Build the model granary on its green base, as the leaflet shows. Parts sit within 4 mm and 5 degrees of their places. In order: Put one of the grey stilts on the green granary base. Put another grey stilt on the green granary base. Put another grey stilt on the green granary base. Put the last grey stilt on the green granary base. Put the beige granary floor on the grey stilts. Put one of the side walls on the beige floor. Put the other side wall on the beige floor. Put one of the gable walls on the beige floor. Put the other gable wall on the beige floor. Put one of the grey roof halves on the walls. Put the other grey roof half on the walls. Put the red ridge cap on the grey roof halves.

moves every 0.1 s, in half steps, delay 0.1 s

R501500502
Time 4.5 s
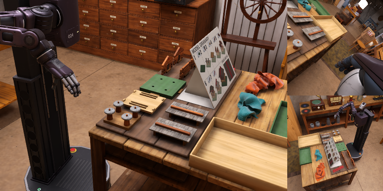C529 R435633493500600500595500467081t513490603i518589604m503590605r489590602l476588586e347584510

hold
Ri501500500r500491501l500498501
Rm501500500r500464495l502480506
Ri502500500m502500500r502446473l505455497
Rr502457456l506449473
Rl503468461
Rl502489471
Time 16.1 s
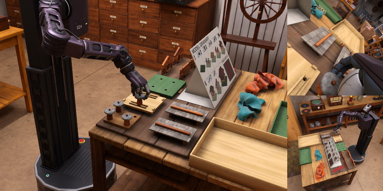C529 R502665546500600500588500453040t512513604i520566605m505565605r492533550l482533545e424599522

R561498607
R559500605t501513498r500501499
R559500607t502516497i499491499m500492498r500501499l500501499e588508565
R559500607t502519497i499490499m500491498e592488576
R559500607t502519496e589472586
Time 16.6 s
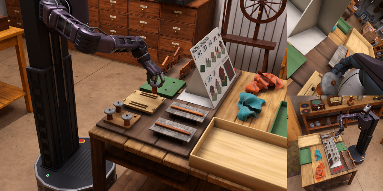C529 R519665575500600500588500453040t513513604i520566605m505565605r492535548l482535543e449602536

R559498605r500501499e577482591
R559498605e566502596
R559500607t501517497e556512602
R557500604i499491498e546516605
R551502596t501516497m500492498e533526600
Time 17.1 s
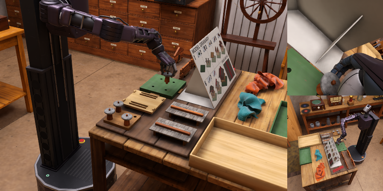C529 R535665603500600500588500453039t513513604i520566606m505565605r492536547l482535543e470600562

R543504580t501515497e520538588
R527512553i499492499e506540562
R515518529t501517497i499491499e500534539
R506512510t501519497m499491498
Rt501521496i499489499
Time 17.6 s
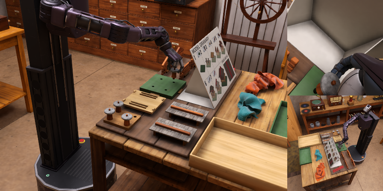C529 R544668619499600500588501453040t513513604i520565605m506565605r492536547l482535543e474608584

R498500499
Rt501519496
Rt501518496i499490498
Rt501517497i499491498m500492498
Rt500516497
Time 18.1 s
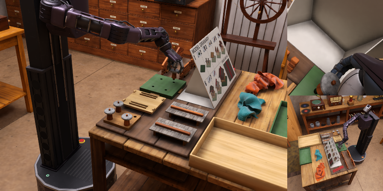C529 R544668619500600500588500453039t513513604i520565605m505565605r492536547l482535543e474609584

R498498499i499492499
Ri499491499
Rt501517497
Rt501518497
hold
R498506501
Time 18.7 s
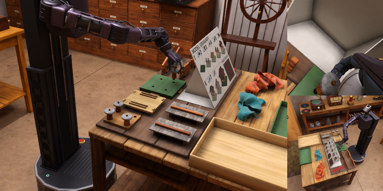C529 R544668619500600500588500453040t513513604i520566605m505565605r492536547l482535543e474609584

R498516501501500498500
R498522501e493524502
R498522501e493528504
R499518502
R499516502
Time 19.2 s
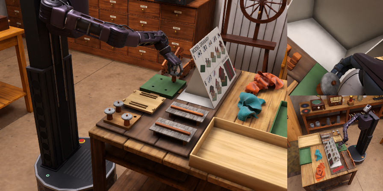C529 R544673619501600500588500453039t513513605i520566605m505565605r492536547l482535543e473613584

R498512501
Rt501517497
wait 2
Rt500508499i500495500m500496499
Rt500501500i500500501m500499500
Rt500498500i500502500m500502500
Rt500496500i500504500m500504500
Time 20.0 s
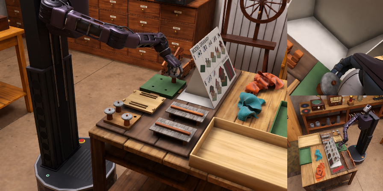C529 R544675619501600500588499453042t513512605i520567606m505566605r492536547l482535543e473615585

Rt500493500i500506499m500507500r500500501l500500501
Rm500505500r500497503l501498502
Rt500497500i500502500r500499505l500498504
Rr500499503l500499503
R499488502t500498500i500502500m501502500r500500502l500500502
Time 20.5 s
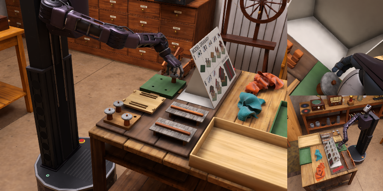C529 R544675619501600500588499453054t513506605i520573605m505572605r492534551l482533546e473615585

R499472502r500500502l500501503
R487460488
R467454468m500501500r500500502l500500501
R446462444r500500502l500500501e485456407
R429482423r500500502l501499501e482432398
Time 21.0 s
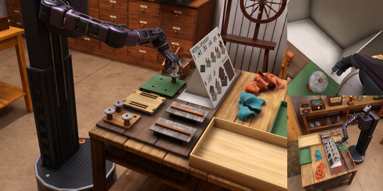C529 R541667616501600500589499453058t513504605i520574605m506574605r492534553l482534549e472612578

R419496414e471424399
R416500411e463430407
R417500414e453442413
R417500414e442462414
R418500412e433476416
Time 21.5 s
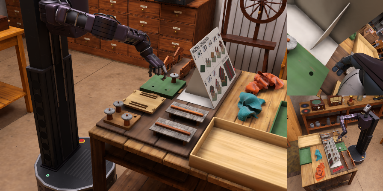C529 R518665590502600500589499454058t513504605i520575605m505575605r492534555l482533550e464594551

R416500411499500504500e423486417
R417498414e413492421
R417500414e400498426
R419500416e393500434
R419500416e385498443
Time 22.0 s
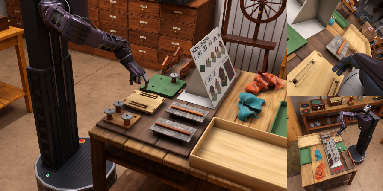C529 R496665566500600500589500454058t513504605i520575605m505575605r492534555l482533550e441591529

R424498422e380502454
R434500431e388510468
R448502445
R466504466
R482504483
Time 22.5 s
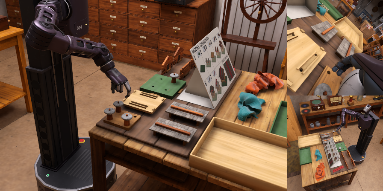C529 R478665547500600500589500454058t513504605i520575605m505575605r492534555l482533550e412592518

R495504495
R500502500
hold
hold
R501510502
R501524502
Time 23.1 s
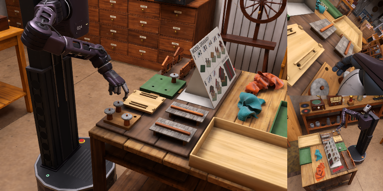C529 R477666545500600500589500454058t513504605i520575605m505575605r492534555l482533550e408592518

R501534504
R501536504
R501532502e505526503
R499522502t500505500i500494500m500494500e498520501
R499512502t500511500i500489500m500489500e499512502
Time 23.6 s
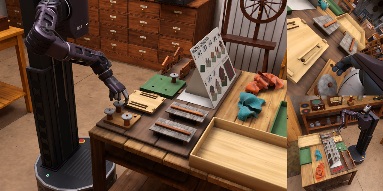C529 R477674545500600500589500454058t513504605i520575605m505575605r492534555l482533550e410597518

Rt500502500i500498500m500499500
Rt500510499i499495500m500496499r500500499l500500499
Rt500503500i500496500m500496500r500500501l500500501
Rt500504500m500495500l500500501
Rt500505500i500497500m500498500r499500500
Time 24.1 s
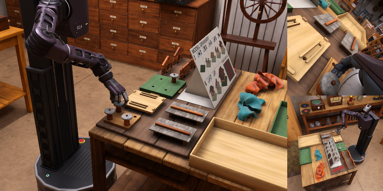C529 R477676545500600500589500454042t513512605i520567605m505567605r492534555l482533549e410599519

Rt501516497i499494499m500496498r500500498l500500498
Rt502525494i499490498m500492497
Rt502524494i499489498m500490497r500500497l501500498
R499496502t502524494i499486497m499488497l501500498
R499482502r500500498
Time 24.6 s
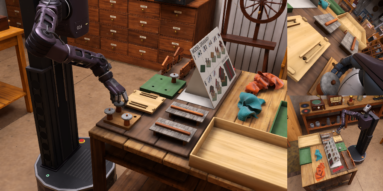C529 R477676545500600500589500454039t513515604i520566605m506566605r492534553l482533548e410599519

R501466504t502522495i499486498r500500498l500500498
R510450517t502521495i499488498m500490498r500500498l500500498
R522444535t501518496i499490499m500492498r500500498
R541460565t501516497i499491499m500493499r500500498l500500498e571484513
R557484590t501514498i499492499r500500498
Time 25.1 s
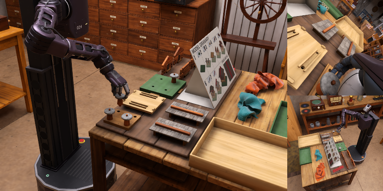C529 R479666549500600500589500454039t513514604i520566605m505565605r492533550l482533546e411595518

R566498602t501513498m500494499r500501498l500501498
R567502607e628502557
R563500606e631472574
R562498603t501516497i499491499m500493498r499501499l500501499e625458589
R562498603t501518496m500492498e608460599
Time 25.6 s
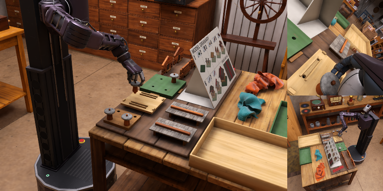C529 R496665575500600500589500453040t513513605i520566605m505566605r492534548l482534543e445593532

R563500606i499490498e590484598
R563500606t501519496r500501500
R563498604500500500500i499489498m500491498
R563500604e551520596
R563500604
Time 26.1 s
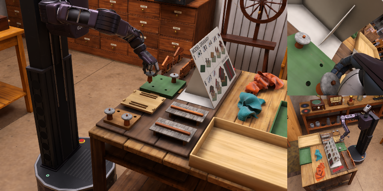C529 R514665603499600500588500453039t513514604i520566605m505565605r492535547l482535543e468591558

R556502593e527542584
R545504578e515560568
R530514551e504560547
R516520527e499548527
R506512510e497526510
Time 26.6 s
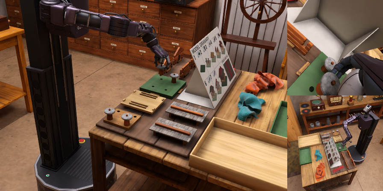C529 R527666625499600500588501453039t513514604i520566605m505565605r492536547l482535543e475602580

hold
hold
hold
R498510501
R498520501499500498500
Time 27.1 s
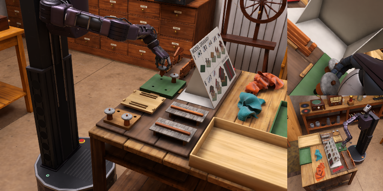C529 R528668627500600500588500453039t513514604i520566605m505565605r492536547l482535543e475606581

R498522501e495524503
R498520501e494526500
R498518499e495524503
R498514499e496518501
R498508501e498512501
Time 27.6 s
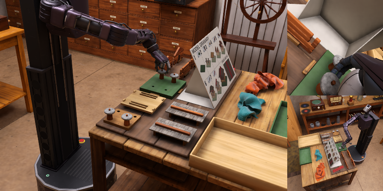C529 R528674627500600499588499453039t513514604i520566605m505565605r492536547l482535543e473611582

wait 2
Rt501510499i499495500m500496499
Rt500501500i500499500m500499500
Rt500498500i500502500m500502500
Rt500496500i500504500m500504500
Rt500493500i500506500m500507500r500500501l500500501
Rm500505500r500499504l500498504
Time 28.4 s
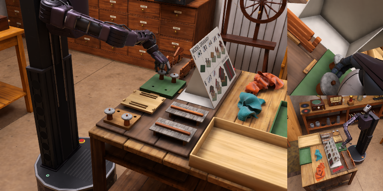C529 R528675627501600499588499453046t513510605i520569605m505568605r492536547l482535543e473613582

Rt500497500i500502500r500499503l500499504
Rr500499505
R500490500t500498500i500502500m500502500r500499504l501499502
R500472500r500499504l501499503e509468498
R491460485m500502500r500500502e509450482
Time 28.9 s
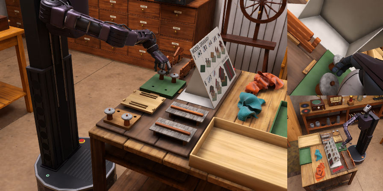C529 R528673627501600499588499453056t513505605i520573605m505573605r492534553l482533547e473612582

R480456458e501442451
R470466426r500500501l500500501e493430432
R462484401e485418426
R457494389e473428416
R454498386
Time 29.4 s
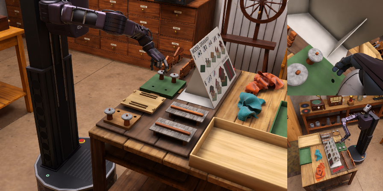C529 R522665609501600499588499453058t512504605i520574605m505575605r492534555l482532550e472595568

R453500388e447478405
R455500389499500502500e439484411
R457500389e427494410
R456500391e419494414
R457496389e415490424
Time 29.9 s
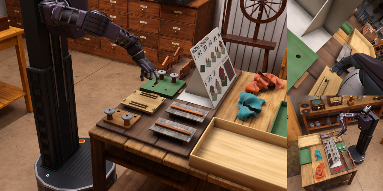C529 R510666578501600500588499453058t512504605i520574605m505575605r492534556l482532550e457588542

R456498391e407506430
R456502391
R456500391500500500500e395516445
R457498389
R456500391
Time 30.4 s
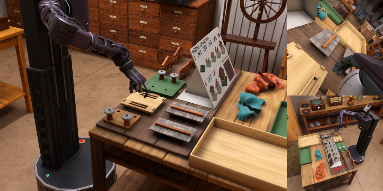C529 R498665547500600500589500454058t512504605i520574605m505575605r492534556l482532550e430589524

R459500398
R464500410
R473500429e449510491
R483502454
R490504475
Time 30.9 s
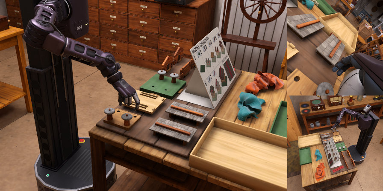C529 R488666522500600500589500454058t512504605i520574605m505575605r492534556l482532550e410591518

hold
hold
hold
R499500502
R499502502
R499512504502500501500
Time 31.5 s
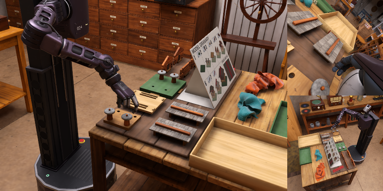C529 R488666520500600500589499454058t512504605i520574605m505575605r492534556l482532550e408591518

R499522504
R499532502
R501536502
R501530502
R499522504t500505500i500494500m500494500
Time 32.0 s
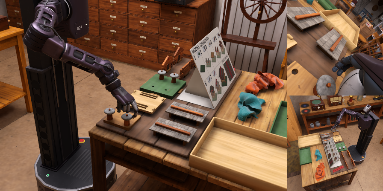C529 R488672520500600501589500453058t512504605i520574605m505575605r492534556l482532550e410594518

R497512503t500502500i500499500m500499500
R499502502t500510500i500495500m500495500r500500499l500501499
Rt500504500i500495500m500495500r499500500l500501500
Rt500504500r499500500l500500501
Rt500504500i500495500m500495500r500500501
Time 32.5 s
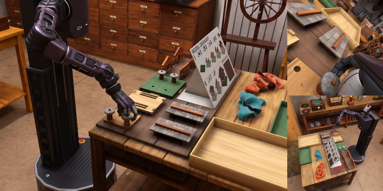C529 R488676520500600501589500454046t513511605i520569605m505569605r492534555l482533549e411596518

Rm500496500
Rt500505500m500498500r501500499l501500500
Rt501515497i499493499m500494498r500500497l501500498
R499500502t502524495i499489498m500490497
R499496502r500500497l501500498
R499480502t502524494i499486498m500487497l501500498
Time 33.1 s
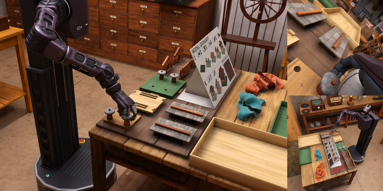C529 R488676520500600501589500454040t513513605i520566605m505565605r492534554l482533549e411596518

R503464505r500500498
R511448522t502523495i499487498m500488497r500500498l500500498
R524442544t501521496i499488498m500490498r500500498l500500498
R543460573t501518496i499490498m500491498r500500498l500500498
R557486598499500502500t501514498i499492499m500493499r500500498l500500498e582496518
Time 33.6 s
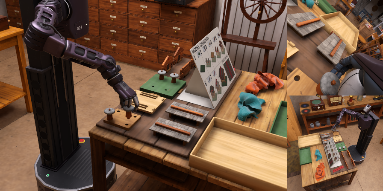C529 R490666524500600501589500453039t513513605i521565606m506565605r492533551l483533546e411592518

R564498610t501510498i499494499m500495499r500501498e595500525
R566500611t501509499i499495499l500501499e597506534
R563500612m499496499e596510542
R561500612t501513498i499494499m499494498r499501499e598510553
R562500610t501519497i499491499m500492498l500501499e592512560
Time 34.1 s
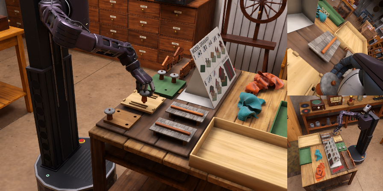C529 R507665553499600500588501453040t513512605i520565605m505565605r492534548l482534544e436593527

R563498612t502521496i499490499m500491498e589514569
R564498610t502522495i499489498r500501499e585514578
R562500610t501521495e575512582
R556502600t501519496i499490498l500501500e563514581
R547504587t501517497m500492498e550516575
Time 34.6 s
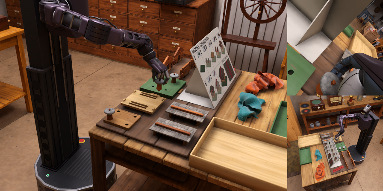C529 R524665583499600501588501453039t513513604i520565605m505565605r491535547l482535543e460596547

R532512560t501516498i499491499r500501500e531516554
R518514534t501514498i499492499m500493498e519516536
R507510514t501514498e508508517
Rt501513498i499493499m500494498
Rt501514498
